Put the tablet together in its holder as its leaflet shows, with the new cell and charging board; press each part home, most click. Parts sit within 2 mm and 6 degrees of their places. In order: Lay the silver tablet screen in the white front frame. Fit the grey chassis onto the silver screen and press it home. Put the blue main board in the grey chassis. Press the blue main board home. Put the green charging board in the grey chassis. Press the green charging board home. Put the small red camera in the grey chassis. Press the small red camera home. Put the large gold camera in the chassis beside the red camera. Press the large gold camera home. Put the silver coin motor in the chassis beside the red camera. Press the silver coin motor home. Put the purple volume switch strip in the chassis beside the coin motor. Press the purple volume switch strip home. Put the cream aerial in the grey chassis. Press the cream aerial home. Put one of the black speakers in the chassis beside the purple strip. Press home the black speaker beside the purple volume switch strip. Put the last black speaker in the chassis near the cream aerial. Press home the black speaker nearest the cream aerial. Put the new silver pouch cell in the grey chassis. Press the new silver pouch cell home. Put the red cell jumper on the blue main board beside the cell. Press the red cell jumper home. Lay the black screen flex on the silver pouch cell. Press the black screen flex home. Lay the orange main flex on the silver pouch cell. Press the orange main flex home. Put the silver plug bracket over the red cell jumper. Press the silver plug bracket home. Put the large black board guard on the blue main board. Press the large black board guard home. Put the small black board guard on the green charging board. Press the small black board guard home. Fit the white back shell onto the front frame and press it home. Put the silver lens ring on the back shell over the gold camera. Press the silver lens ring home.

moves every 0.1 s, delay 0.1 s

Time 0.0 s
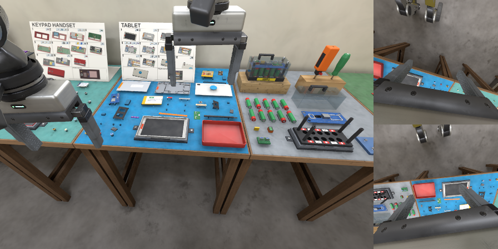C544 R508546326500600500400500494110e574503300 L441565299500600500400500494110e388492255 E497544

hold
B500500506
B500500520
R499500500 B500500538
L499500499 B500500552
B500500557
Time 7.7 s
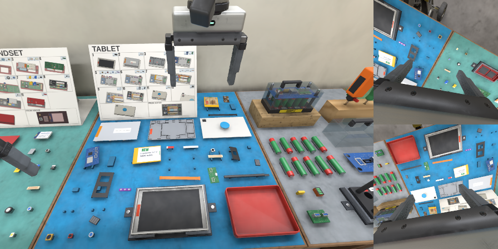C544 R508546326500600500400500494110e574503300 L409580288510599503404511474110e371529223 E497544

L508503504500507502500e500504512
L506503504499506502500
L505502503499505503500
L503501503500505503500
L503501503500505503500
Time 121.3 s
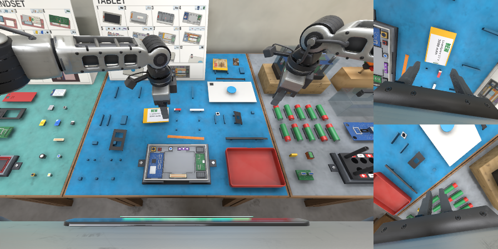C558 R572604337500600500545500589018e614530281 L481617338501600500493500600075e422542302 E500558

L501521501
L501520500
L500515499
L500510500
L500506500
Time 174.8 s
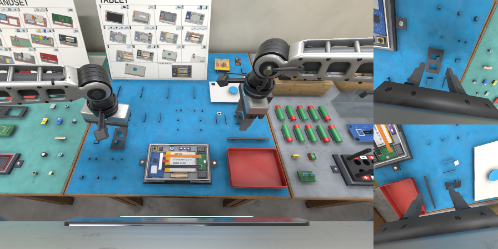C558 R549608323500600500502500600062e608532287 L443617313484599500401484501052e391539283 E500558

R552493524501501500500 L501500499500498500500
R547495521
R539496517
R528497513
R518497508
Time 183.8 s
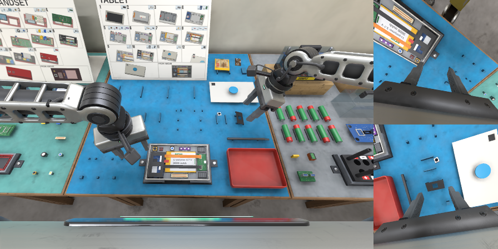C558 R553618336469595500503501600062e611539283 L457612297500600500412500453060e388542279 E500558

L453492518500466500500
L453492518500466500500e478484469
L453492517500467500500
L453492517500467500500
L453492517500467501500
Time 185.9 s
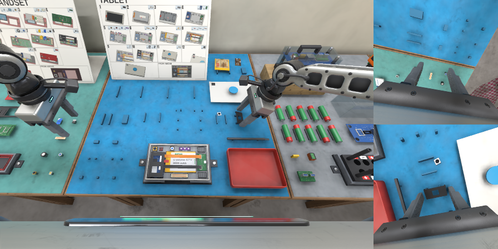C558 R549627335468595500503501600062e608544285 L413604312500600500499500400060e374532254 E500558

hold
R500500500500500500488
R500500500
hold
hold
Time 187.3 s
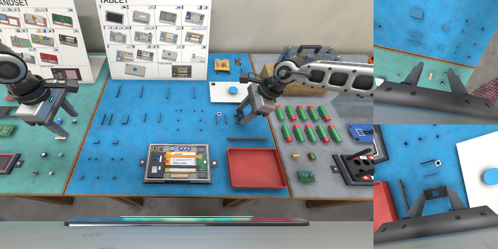C558 R548621334468595500503501600053e609541284 L413604312500600500499500400060e374532254 E500558

R474485470500499493500
R467493462500499491500
R464498459500500491500
R463500458500500491500e480499519
R463500458500500491500
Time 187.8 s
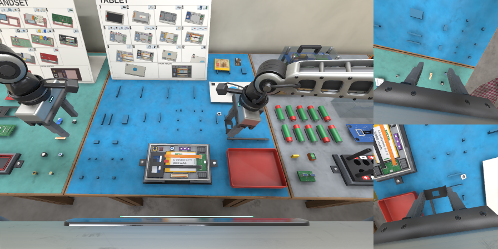C558 R531617315483599500502500600053e604539290 L413604312500600500499500400060e374532254 E500558

R464501459500499491500
R465501460499499491500
R469502465499500492500
R475503471500500494500
R484506481500500497500
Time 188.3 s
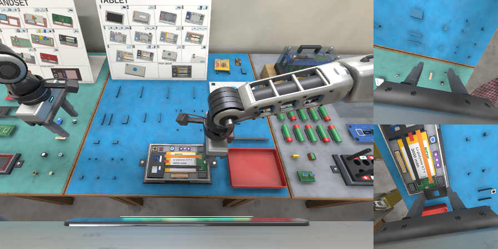C558 R514618295498600501500499600053e584544301 L413605312500600500499500400060e374532254 E500558

R492508490500500498500
R497507497
R499504499
hold
hold
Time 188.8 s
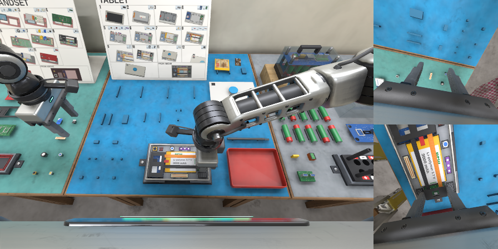C558 R512621292500600501500499600053e581546301 L413605312500600500499500400060e374532254 E500558

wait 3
R500504500499500500500
R500507499499501501500
R500508499499501501500
R500506499
R499504500
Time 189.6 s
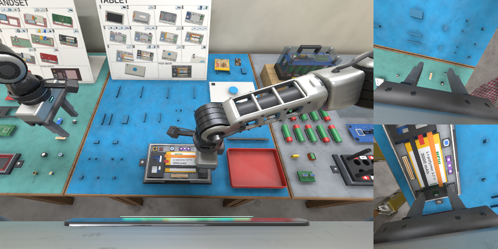C558 R512624292499600499501501600053e581548301 L413605312500600500499500400060e374532254 E500558

R499502500500499500510
R500501500500499500505
R500501500500500500500
hold
R500499500
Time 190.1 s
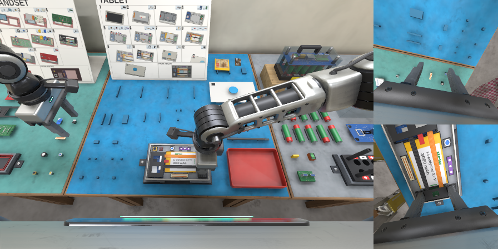C558 R512625292499600499501501600058e581548301 L413605312500600500499500400060e374532254 E500558

R500496500
R501494500
hold
R500499500
hold
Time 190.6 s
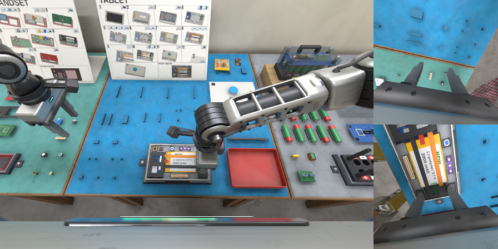C558 R512623292499600499501501600058e581547301 L413605312500600500499500400060e374532254 E500558

hold
R500500500500500500472
hold
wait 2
R500501500
R499502500
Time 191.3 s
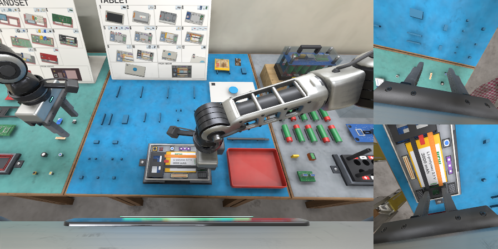C558 R512623292499600499501501600030e581547301 L413605312500600500499500400060e374532254 E500558

R499505500
R500507500501500499500
R500509500
R501513500
R501515500499500500500
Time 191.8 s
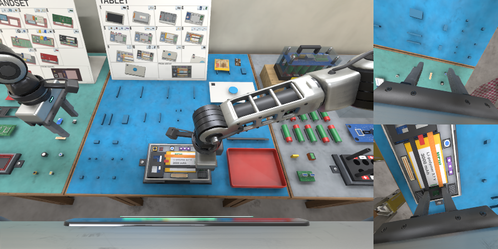C558 R512624293500600500501500600030e580548301 L413605312500600500499500400060e374532255 E500558

hold
R501511500
R501504500
R501501500
hold
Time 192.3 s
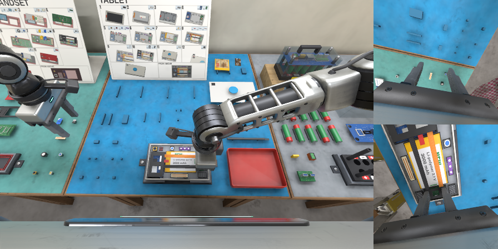C558 R512624292500600500501500600030e580548301 L413605312500600500499500400060e374532254 E500558

hold
hold
hold
R501498500
R501494501
R503487507e505488502
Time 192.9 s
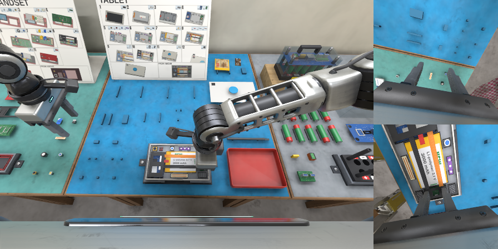C558 R512623292500600500501500600030e581548301 L413604312500600500499500400060e374532254 E500558

R508483516500500500522e509483501
R516487532
R523494547
R526498554
R526499556
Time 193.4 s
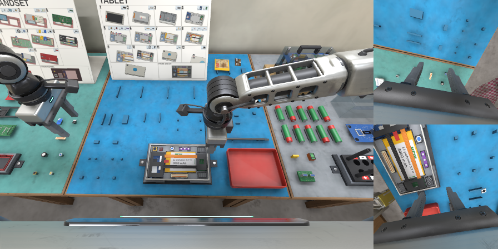C558 R521618311500600499501501600052e588540300 L413605312500600500499500400060e374532254 E500558

R527499556
R527499556
R527499556
R527499556
R527499556
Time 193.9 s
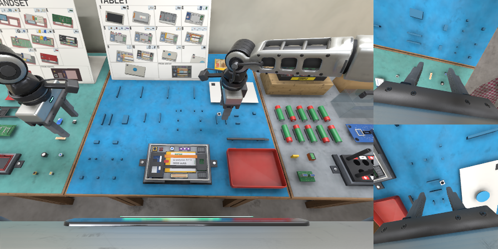C558 R535617342500600499501501600052e589539300 L413605312500600500499500400060e374532254 E500558

R526500554
R523500549
R520500541
R514500529
R509500518
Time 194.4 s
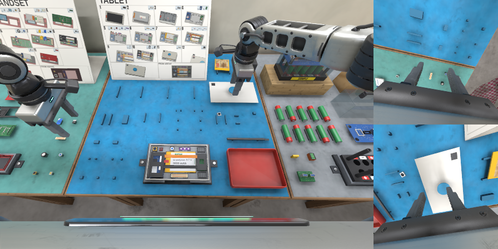C558 R547617365500600499501501600052e577541304 L413605312500600500499500400060e374532254 E500558

R504500510
R501500505
R500500502501500500500
hold
hold
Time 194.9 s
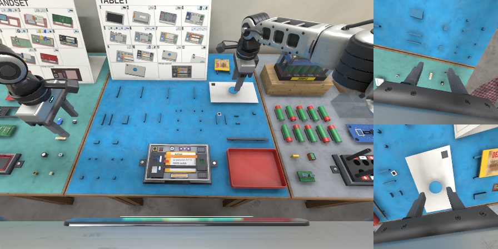C558 R548617368500600500501500600052e575542305 L413605312500600500499500400060e374532255 E500558

hold
hold
R500509500
R499517500500499499500
R499520499
R499517500
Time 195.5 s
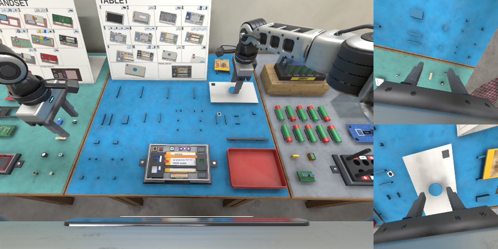C558 R547622368501600500500500600052e572545304 L413605312500600500499500400060e374532254 E500558

R500513500
R499509500
R500505500
hold
hold
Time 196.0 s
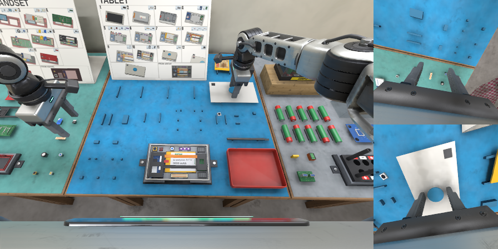C558 R547626368501600500500500600052e570547304 L413605312500600500499500400060e374532254 E500558

R500500500500500500482
hold
hold
R500500500500500500496
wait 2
R500497500
R499492499
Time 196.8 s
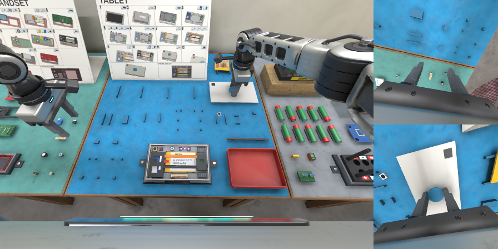C558 R547626368501600500500500600037e570547304 L413605312500600500499500400060e374532254 E500558

R497484497
R494479491
R483482477
R473490462
R467496453e520490495
